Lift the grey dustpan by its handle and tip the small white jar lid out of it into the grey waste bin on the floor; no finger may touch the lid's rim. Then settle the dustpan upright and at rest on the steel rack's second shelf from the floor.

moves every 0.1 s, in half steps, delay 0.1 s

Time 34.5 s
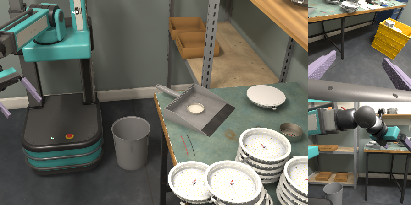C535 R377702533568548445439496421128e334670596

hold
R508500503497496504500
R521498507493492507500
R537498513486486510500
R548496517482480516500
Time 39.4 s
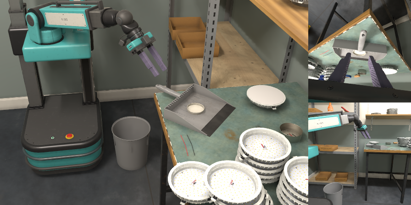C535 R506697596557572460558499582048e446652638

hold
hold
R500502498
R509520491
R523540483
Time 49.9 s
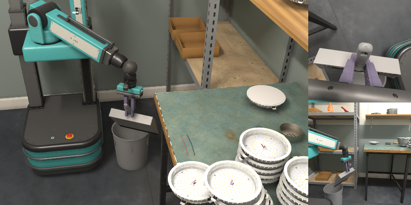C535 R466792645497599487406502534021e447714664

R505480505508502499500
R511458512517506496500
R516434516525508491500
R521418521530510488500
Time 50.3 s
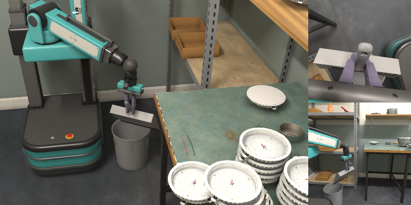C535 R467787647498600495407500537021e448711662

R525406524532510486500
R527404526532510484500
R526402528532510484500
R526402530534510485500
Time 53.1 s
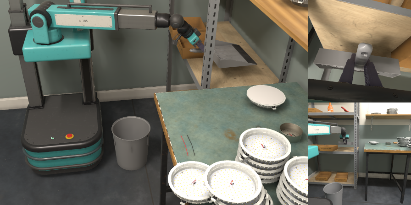C535 R574726695567573515479499598021e501674687

R551560509500506498500
R541556510500504498500
R529548508
R519538507
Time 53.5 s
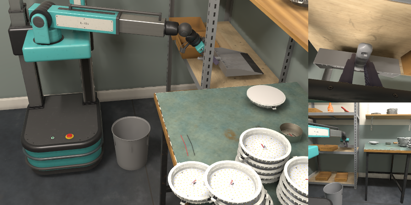C535 R585739698568573512483499599021e512685691

R512532504
R508526503
R506520501500502498500
R502516500
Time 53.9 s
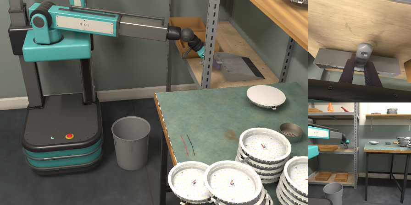C535 R587746698568573512483499599021e515692692

R500510500498500498500
hold
hold
R500500500
R500502500500500502526
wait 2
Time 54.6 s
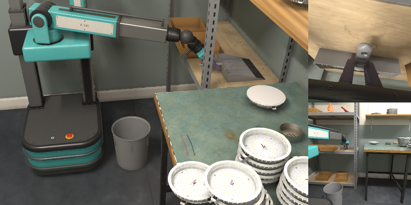C535 R588747698569572511484500599021e515694693

hold
R500500500500500500500
R500498500
R498496500
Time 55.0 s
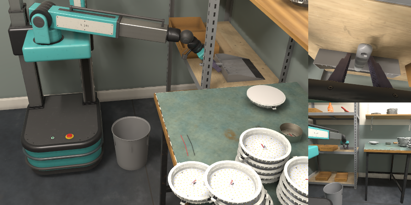C535 R588748699569572511484500599047e515695693

R490482497
R476466495500500500513
R463448493
R451436491500500500540
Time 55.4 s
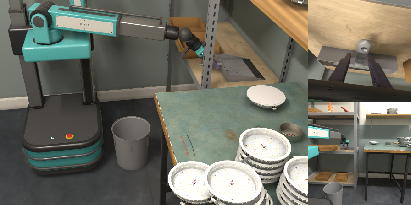C535 R584743698569572511484500599047e512691693

R445426490500500500540
R443426490500500502540
R449432491500500500531
R454440494500500500540
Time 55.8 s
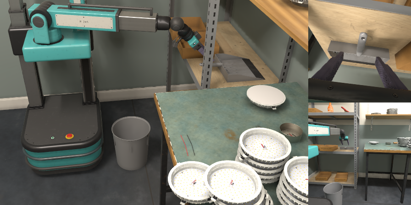C535 R573727696568572511484500599087e501679691

R464452495
R472464496
R486480496
hold
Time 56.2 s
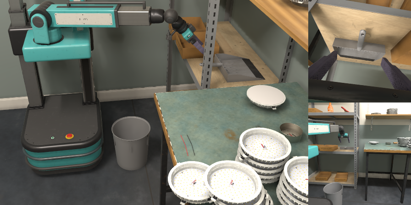C535 R566718695568572511484500599128e493670691

hold
R500502500
hold
hold
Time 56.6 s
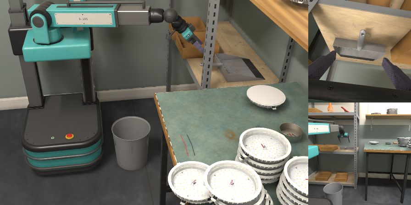C535 R565718695568572511484500599127e493669690

hold
hold
hold
hold
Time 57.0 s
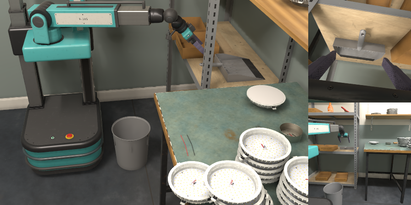C535 R565718695568572511484500599127e493669690

done
